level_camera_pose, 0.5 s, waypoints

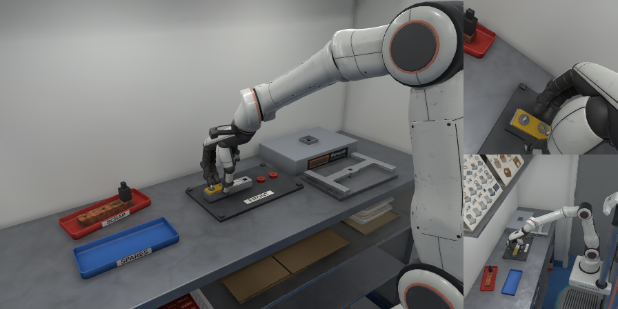R -49 472 873, -4 100 -3, -56 0 83, 41, tips 21 35 177, 33 97 178, 8 97 178, -14 57 86, -31 55 78. Base. Camera 531, -1 40 92, 100 3 0
R488618468496600497444500583041t500500500i500500500m500500500r500500500l500500500 B500500500

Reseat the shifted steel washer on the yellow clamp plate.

R488615468496600497444500583041r500500508l501499504
